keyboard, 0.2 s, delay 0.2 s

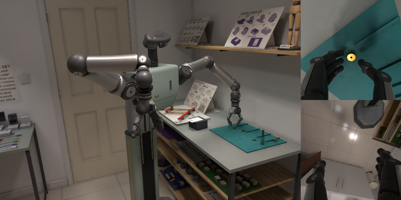R -40 426 1022, -1 100 0, 75 1 66, 126, tips 0 -75 145, 23 74 147, 0 74 147, -23 74 147. L 640 746 1834, 0 100 0, 95 0 -31, 36, tips 0 27 145, 23 -26 146, 0 -26 147, -23 -25 146. Base. Camera 800, -1 27 96, 100 5 0

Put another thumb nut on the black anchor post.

L> f4 x1
